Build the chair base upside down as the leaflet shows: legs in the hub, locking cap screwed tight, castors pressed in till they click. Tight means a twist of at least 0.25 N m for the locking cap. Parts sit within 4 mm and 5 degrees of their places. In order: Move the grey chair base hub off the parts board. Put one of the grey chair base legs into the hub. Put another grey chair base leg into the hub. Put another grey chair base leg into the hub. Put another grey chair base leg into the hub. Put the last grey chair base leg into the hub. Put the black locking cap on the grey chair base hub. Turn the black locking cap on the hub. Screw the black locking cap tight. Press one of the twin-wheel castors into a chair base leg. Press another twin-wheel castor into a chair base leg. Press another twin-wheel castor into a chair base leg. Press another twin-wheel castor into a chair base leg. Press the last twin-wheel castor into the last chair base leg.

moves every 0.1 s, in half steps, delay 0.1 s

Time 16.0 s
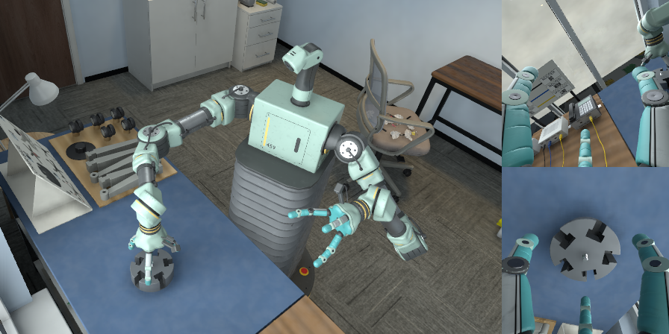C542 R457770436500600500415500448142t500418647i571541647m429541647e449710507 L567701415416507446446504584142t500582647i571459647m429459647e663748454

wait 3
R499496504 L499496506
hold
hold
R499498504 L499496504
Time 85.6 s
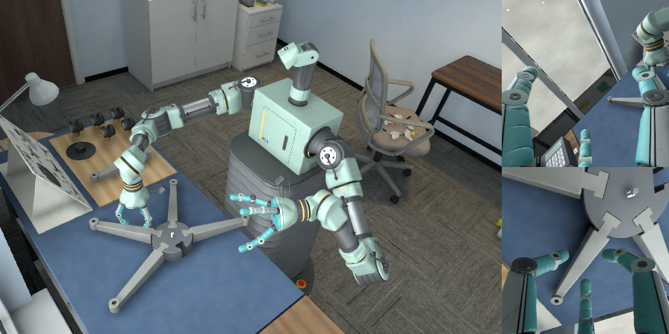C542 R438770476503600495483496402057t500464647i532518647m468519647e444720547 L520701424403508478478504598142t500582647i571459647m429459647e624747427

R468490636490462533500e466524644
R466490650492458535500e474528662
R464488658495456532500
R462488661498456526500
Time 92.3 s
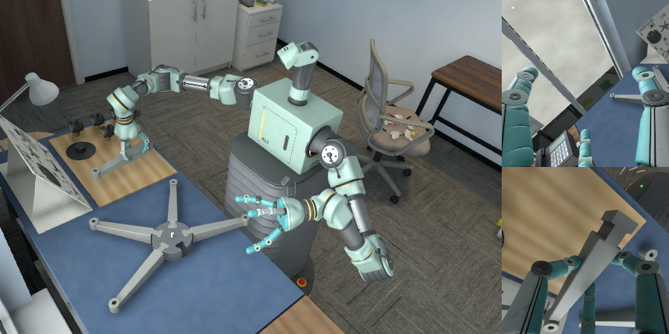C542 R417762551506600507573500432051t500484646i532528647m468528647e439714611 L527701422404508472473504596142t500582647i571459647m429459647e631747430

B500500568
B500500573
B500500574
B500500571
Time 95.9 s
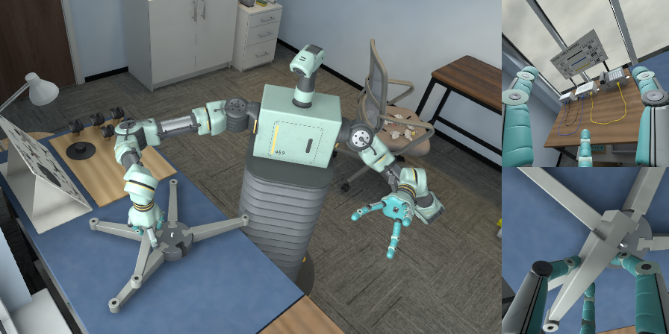C542 R451762454500600509600501494051t500484646i532528647m468528647e429714515 L617701423443508418418504557142t500582647i571459647m429459647e692747496

B500500508
B500500506
B500500505
hold
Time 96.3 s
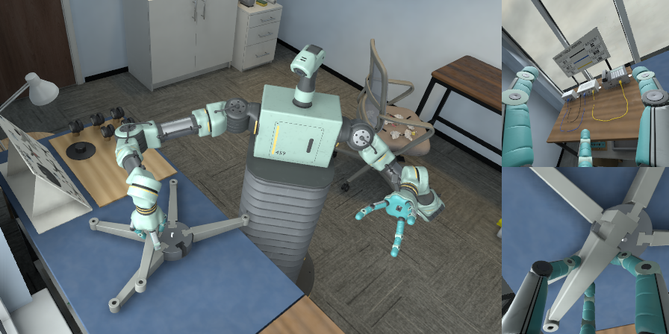C542 R453762451500600509600501496051t500484646i532528647m468528647e430714511 L620701425445508417417504555142t500582647i571459647m429459647e693747499

B500500501
B500500501
hold
B500500502
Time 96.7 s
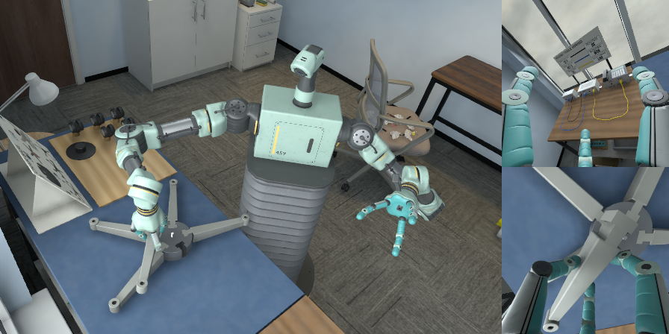C542 R454762450500600509600501497051t500484646i532528647m468528647e430714510 L621701425446508416416504555142t500582647i571459647m429459647e694747499

B500500503
B500500504
B500500505
B500500506
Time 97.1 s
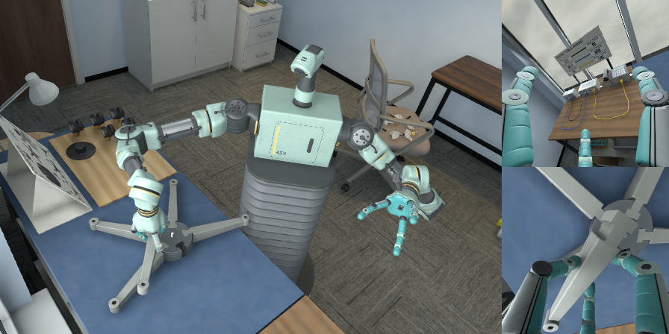C542 R455762449500600509600501498051t500484646i532528647m468528647e430714509 L622701425447508416416504554142t500582647i571459647m429459647e694747500

B500500506
B500500507
B500500507
B500500508
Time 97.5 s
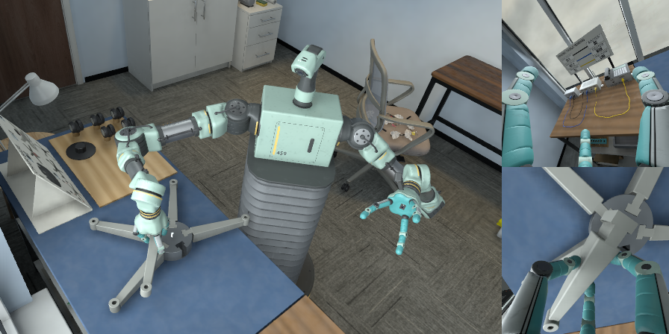C542 R456762447499600509600501500051t500484646i532528647m468528647e431714507 L624701426448508415415504552142t500582647i571459647m429459647e695747503

B500500508
B500500509
B500500509
B500500509
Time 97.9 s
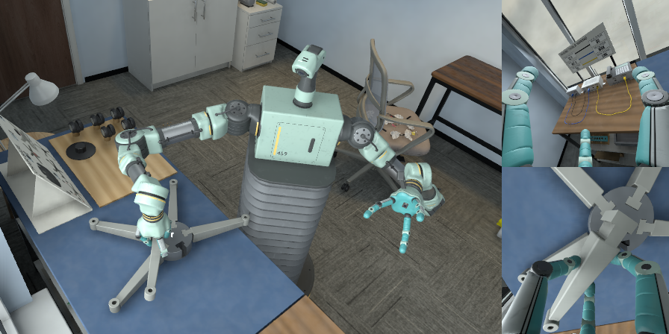C542 R459762444499600509600501502051t500484646i532528647m468528647e432714503 L627701428450508414414504550142t500582647i571459647m429459647e696747506

B500500509
B500500509
B500500497
hold
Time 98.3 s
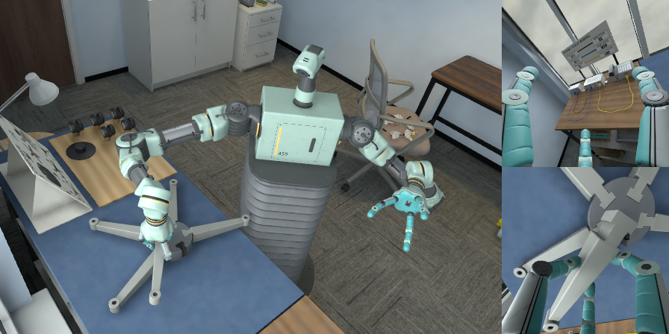C542 R462762441499600509600501505051t500484646i532528647m468528647e433714500 L630701429452508412412504548142t500582647i571459647m429459647e697747509

hold
hold
hold
hold
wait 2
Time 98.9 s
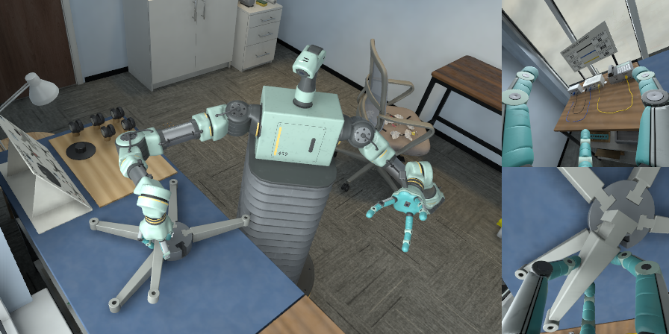C542 R461762443499600509600501504051t500484646i532528647m468528647e433714501 L629701429451508413413504549142t500582647i571459647m429459647e697747508

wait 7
B500500499
B500500495
B500500492
B500500491
B500500494
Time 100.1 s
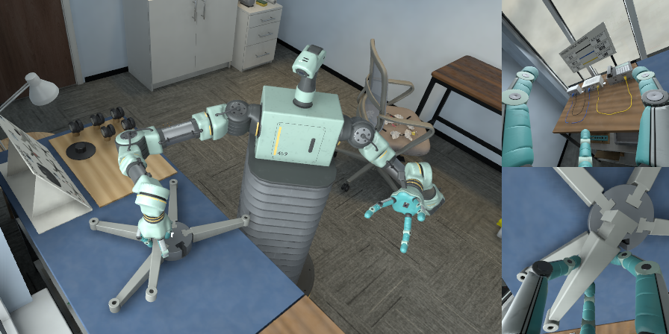C542 R459762444499600509600501502051t500484646i532528647m468528647e432714503 L627701428450508414414504550142t500582647i571459647m429459647e696747506

R512496503500492500500 B500500503
R533496502500478500500
R559494502500462500500
R578494502498448500500
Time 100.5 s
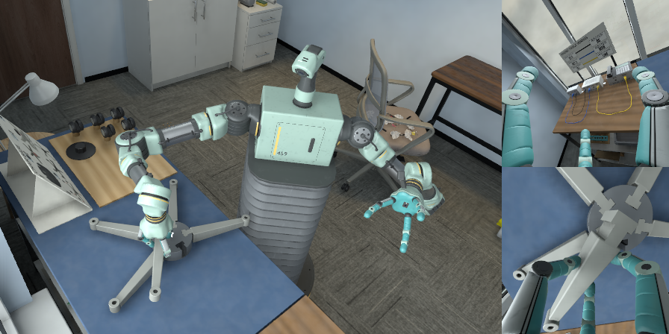C542 R461762444499600509600501508051t500484646i532528647m468528647e432714502 L627701428450508414414504550142t500582647i571459647m429459647e696747506

R592494501498438500500
R598494503498432500500
R600496501500430500500
R602498504500430498500
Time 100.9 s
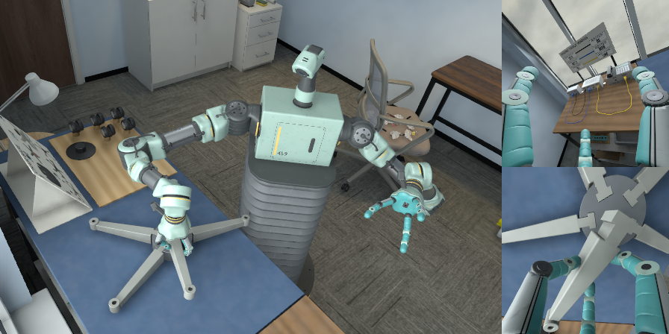C542 R475761444496600508592501540051t500484646i532528647m468528647e436715496 L627701428450508414414504550142t500582647i571459647m429459647e696747506

R588510502500440498500
R561526502500460498500
R532534504500478500500
hold
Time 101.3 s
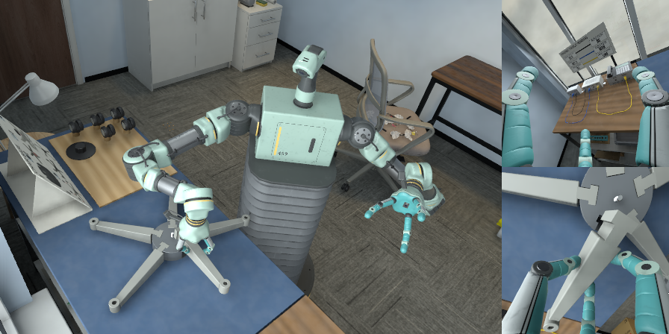C542 R488764444494600507576500565051t500484646i532528647m468528647e441718489 L628701428450508414414504550142t500582647i571459647m429459647e696747506

hold
R501502502
hold
hold
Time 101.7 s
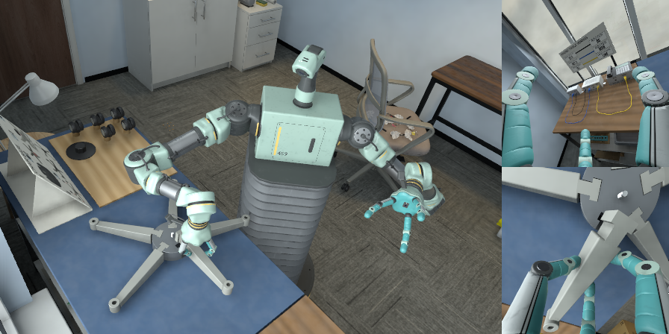C542 R489767444494600507574500567051t500484646i532528647m468528647e442721488 L627701428450508414414504550142t500582647i571459647m429459647e696747506

hold
R498500500501500494500e504516501
R498506500504500491500
R497510497505500487500
R497512497506500485500
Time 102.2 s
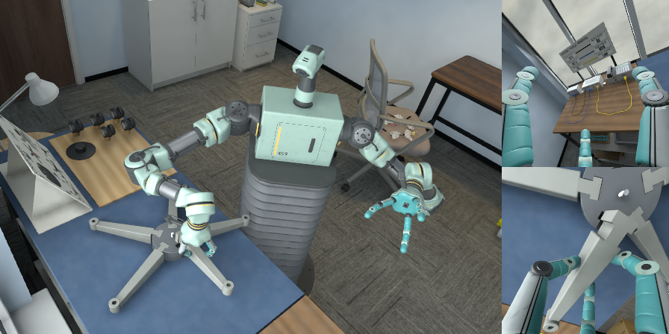C542 R489767444495600507574498567051t500484646i532528647m468528647e442722488 L628701428450508414414504550142t500582647i571459647m429459647e696747506

R499514498503500486500
R498516501
R498518501497500493500
R499522504495500495500
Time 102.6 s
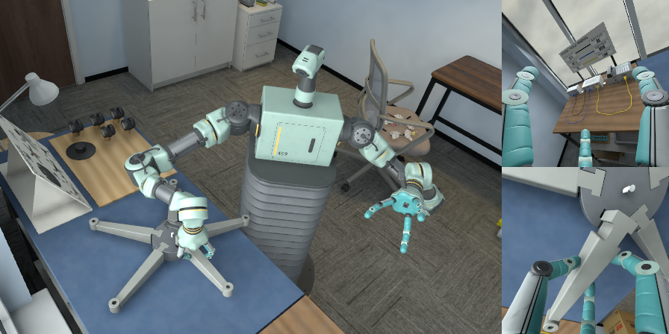C542 R488770443502599510574491567051t500484646i532528647m468528647e442726490 L628701428450508414414504550142t500582647i571459647m429459647e696747506

R499526504
R499530504
R499534504
R501536502
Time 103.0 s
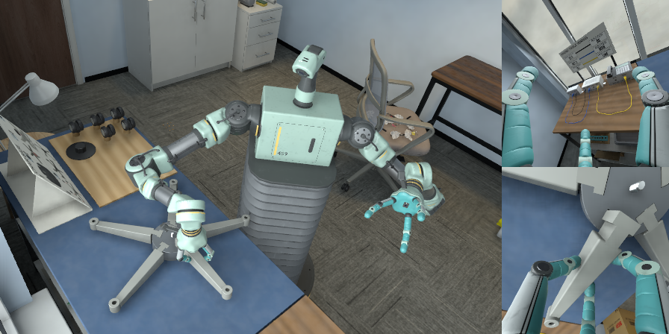C542 R488774444504600509574491567051t500485646i532529646m468528647e442729492 L628701428450508414414504550142t500582647i571459647m429459647e696747506

R502534500500500500500
R502530500
R502524500501500502500
R502522500503500503500
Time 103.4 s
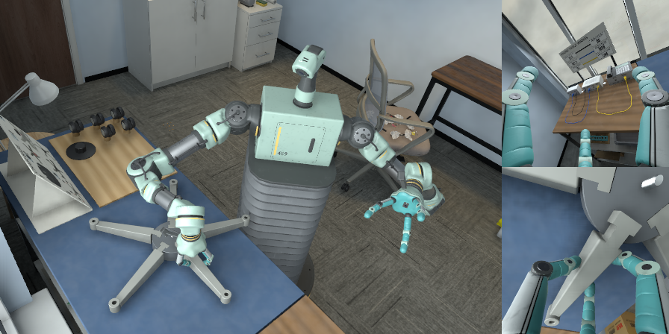C542 R488780444504600509574491567051t500485646i532529647m468528647e443733493 L627701428450508414414504550142t500582647i571459647m429459647e696747506

R502516500503500505500
R502510500
R502504500501500502500
hold
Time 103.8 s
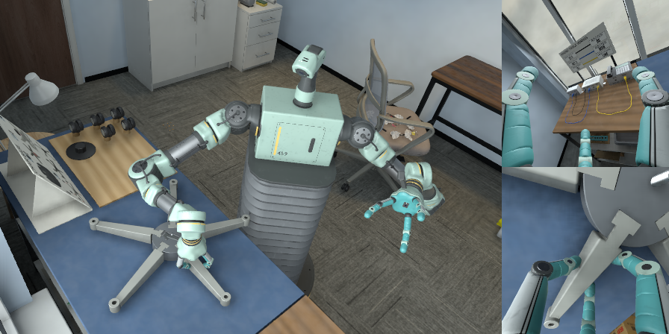C542 R488783444502599510574491567051t500485646i532529647m469528647e444735493 L627701428450508414414504550142t500582647i571459647m429459647e696747506

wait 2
R504498501t500513494i498492500m501492500
Rt500505498i500497500m500497500
R506498501t500499500i501500500m499500500
R507498504502500500500t500498500i502501500m498501500
R509498504t500497500i503501500m496501500
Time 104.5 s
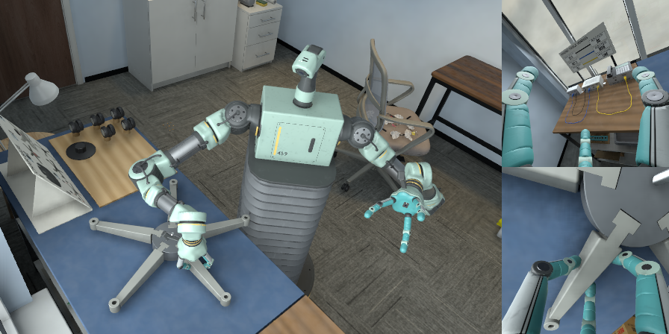C542 R488784444502599511574492566053t500484646i533530647m469529647e444735492 L627701428450508414414504550142t500582647i571459647m429459647e696747506

R509496504t500497500i504502500m495502500
R507496504t500485500i506498500m493499500
R507496504t500479499i504495500m496495500
R505496503i501493499m499493500
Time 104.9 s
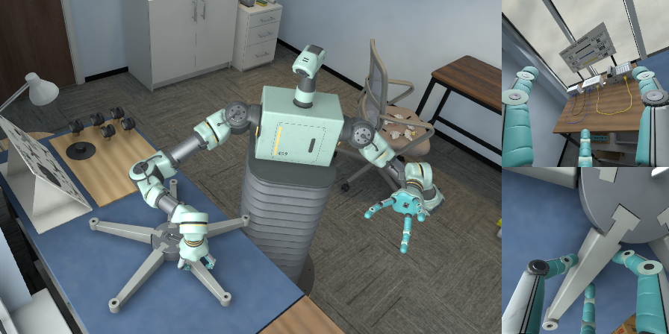C542 R490784444502599512574491566062t500477647i537531647m464530647e445735491 L628701428450508414414504550142t500582647i571459647m429459647e696747506

R505492503t500494500i497493500m503493500
R503480503i495494500m505494500
R501466504i495495500m505495500
R499448506
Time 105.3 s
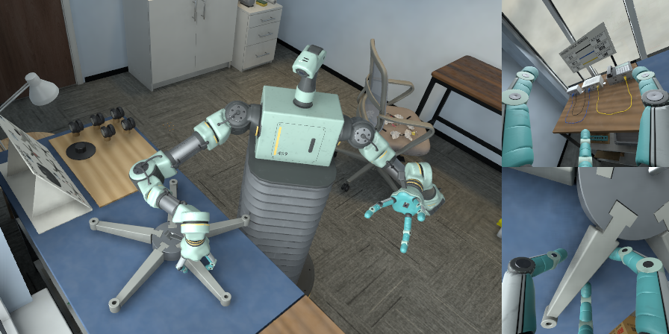C542 R490783444502599512574491566067t500462646i537523647m464522647e445734491 L628701428450508414414504550142t500582647i571459647m429459647e696747506

R494438507t500501500i497497499
R492438508m502498500
R491448510i498498500m501499500
R494464509
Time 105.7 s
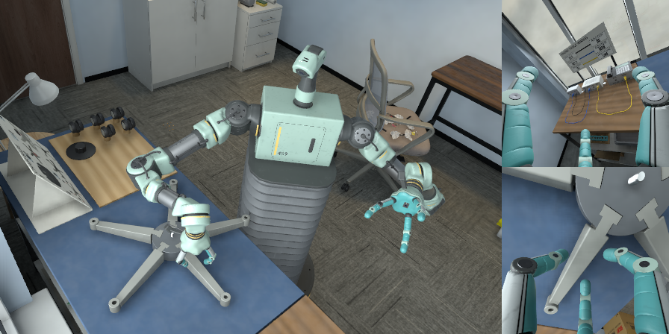C542 R490775445502599511574491566059t500463647i533519646m467519647e443728490 L628701428450508414414504550142t500582647i571459647m429459647e696747506

hold
Ri499500500
hold
hold
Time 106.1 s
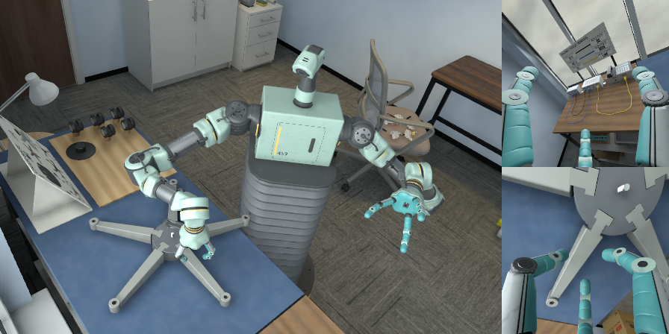C542 R489771446502599511574491566057t500463647i532518647m468518647e442725490 L628701428450508414414504550142t500582647i571459647m429459647e696747506

R479490501493516503500t500499500i501501500m499501500e490500514
R455482500485532505500e478496534
R430474500478550505500e462488557
R416468500474560506500t500499500e458482566
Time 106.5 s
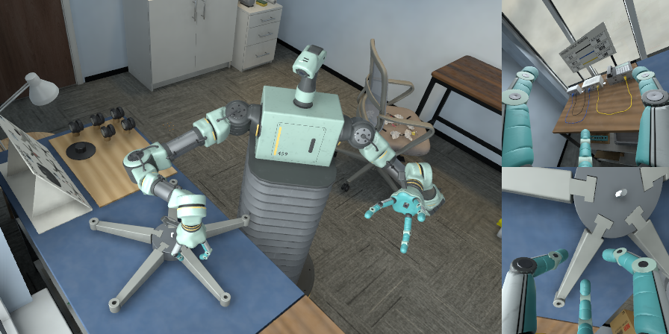C542 R486769445501600507580495559059t500463647i532519647m467519647e440724492 L628701428450508414414504550142t500582647i571459647m429459647e696747506

R407466501472566506500
R406464498470568507500
R406464498470570507500
R406464498469570509500
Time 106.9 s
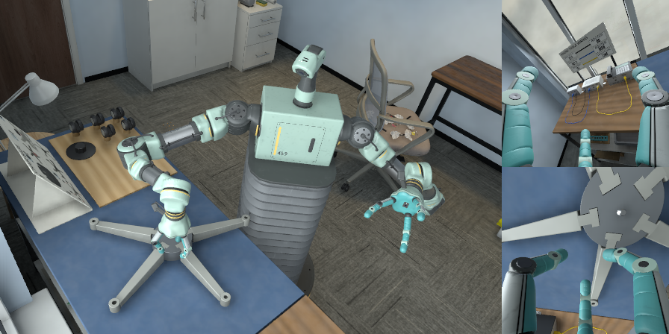C542 R471765444498600492596504528060t500462647i533519647m467519647e433721503 L627701428450508414414504550142t500582647i571459647m429459647e696747506

R406464498470570507500
R406464498470570507500
R414466498471564508500
R426472499476556507500
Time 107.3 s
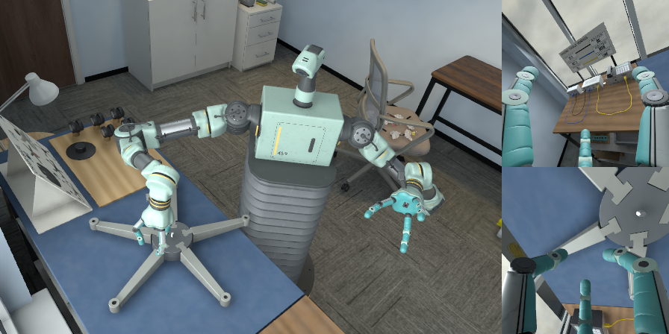C542 R456759443489597479599509490060t500462647i533519647m467519647e428716514 L627701428450508414414504550142t500582647i571459647m429459647e696747506

R451480501483538504500
hold
R489492502
hold
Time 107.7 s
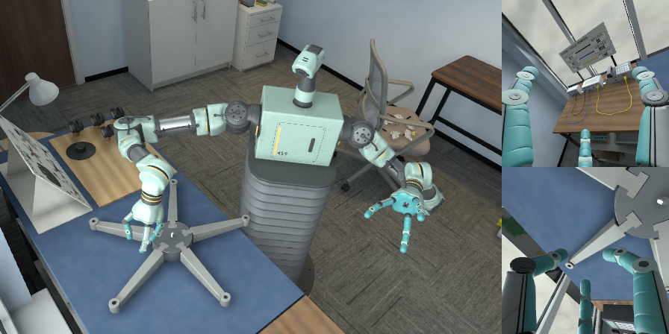C542 R448757443482595473595509469060t500462647i533519647m467519647e426713520 L627701428450508414414504550142t500582647i571459647m429459647e696747506

hold
hold
B499499496
B497496483
B494493465
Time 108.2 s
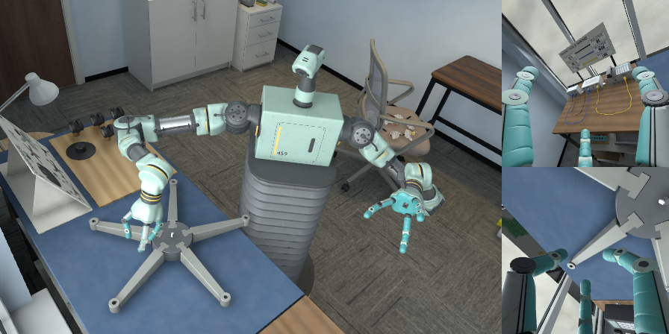C542 R447756444481594473594510468060t500462647i533519647m467519647e426713521 L626701427449508414414504551142t500582647i571459647m429459647e696747506

B491490449
B489487439
B488486435
B488487436
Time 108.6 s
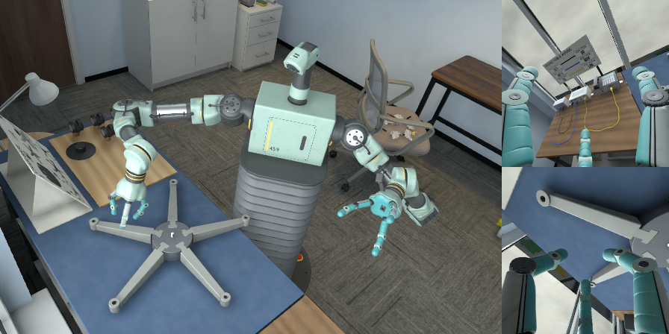C542 R428756468477594476588510454060t500462647i533519647m467519647e420712544 L603701425437508423423504564142t500582647i571459647m429459647e685747493

B490489444
B493491457
B496495475
B498498488
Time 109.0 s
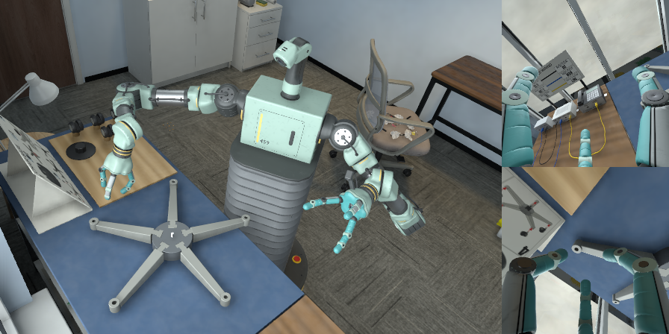C542 R413756495474594480580509441060t500462647i533519647m467519647e416712573 L579700426426508433433504574142t500582647i571459647m429459647e670747479

B498496484
B497492468
B495488452
B493485441
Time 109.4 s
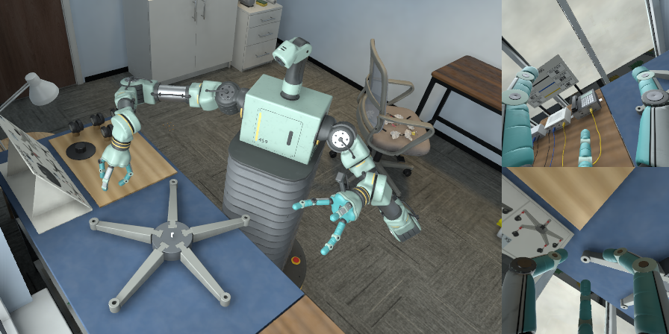C542 R408756506472594482576510436060t500462647i533519647m467519647e416713583 L569701425421508439439503579142t500582647i571459647m429459647e663748474

B493483435
B493483435
B494485442
B495489455
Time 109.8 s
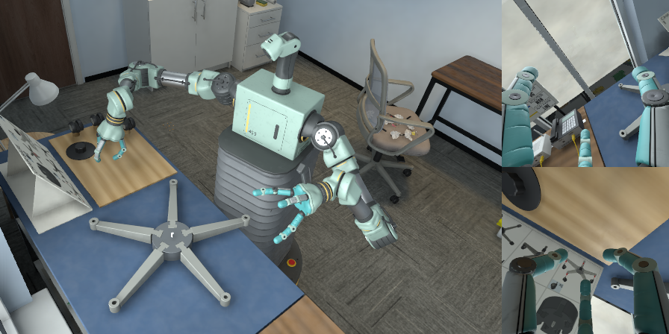C542 R395757542470595487563509423060t500462647i533519647m467519647e418712615 L537701433412508454454504589142t500582647i571459647m429459647e641747462

B497494471
hold
hold
hold
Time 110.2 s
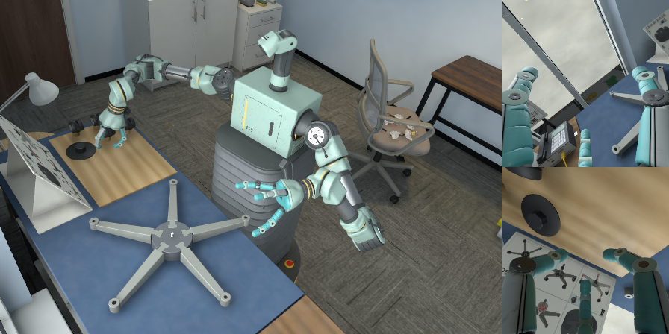C542 R393756556469594489557509418060t500462647i533519647m467519647e421713630 L527701436408508460461504592142t500582647i571459647m429459647e629748458

hold
hold
hold
hold
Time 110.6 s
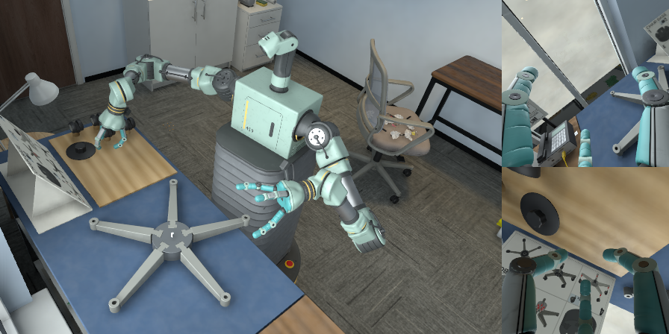C542 R393756555469595489557510418060t500462647i533519647m467519647e421713630 L527701436408508460461504592142t500582647i571459647m429459647e629747458

hold
R485502511499514496500
R466508523496528489500
R446516537494546482500
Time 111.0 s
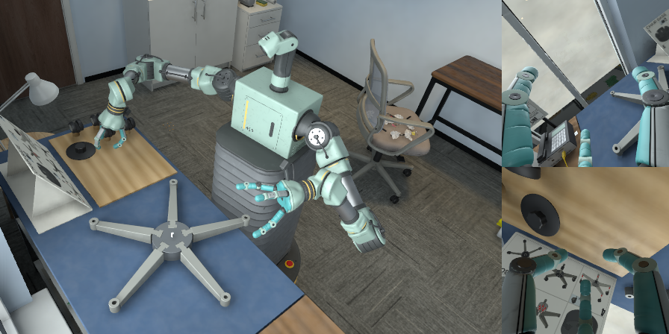C542 R392757556470595490555509417060t500462647i533519647m467519647e421713630 L528701436409508460461504592142t500582647i571459647m429459647e629747458

R434520544492556480500
R427524548491562477500
R422524549493564478500
R422524551493566476500
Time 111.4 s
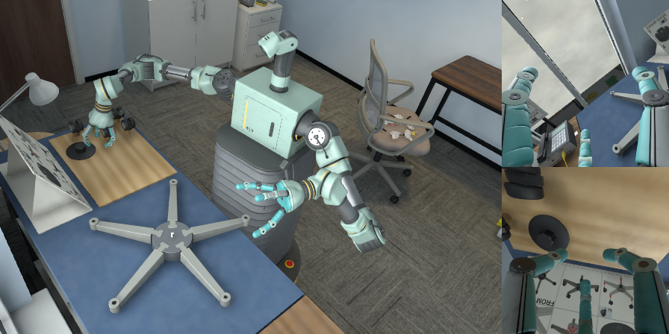C542 R381760562478597494529500404060t500462647i533519647m467519647e421712630 L527701436408508460461504592142t500582647i571459647m429459647e629747458

R422524551495566478500
R422522551499568479500
R420524551501566480500
R422526549501566480500
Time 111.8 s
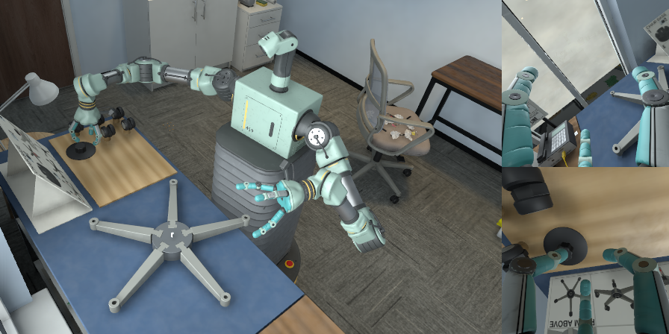C542 R369764570489599497493497400060t500462647i533519647m467519647e420714627 L527701436409508460461504592142t500582647i571459647m429459647e629747458

R427530548500562482500
R448540537501548486500
R470546524502530492500
R489536512
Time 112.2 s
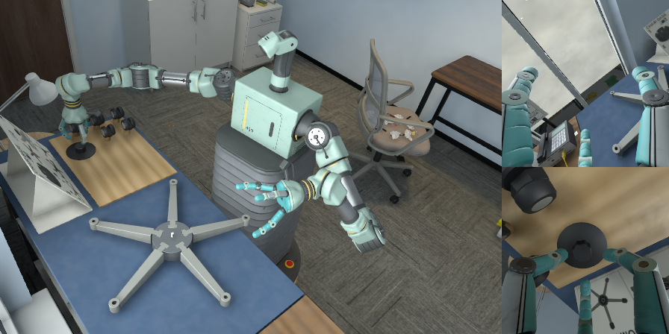C542 R358770577499600499463499407060t500462647i533519647m467519647e417716618 L527701436409508460461504592142t500582647i571459647m429459647e629747458

hold
R501506502
hold
hold
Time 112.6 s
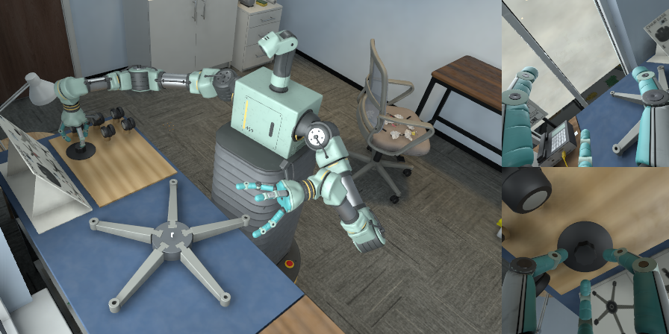C542 R357774578500600500459500409060t500462647i533519647m467519647e417718616 L527701436409508460461504592142t500582647i571459647m429459647e629747458

hold
R502512500
R503528503
R503542503
R503546503
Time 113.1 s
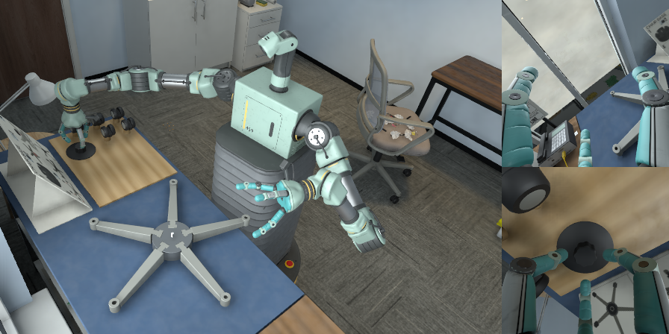C542 R357776578500600500459500409060t500462647i533519647m467519647e417719615 L527701436409508460461504592142t500582647i571459647m429459647e629747458

R504542501
R504534501
R504522501
hold
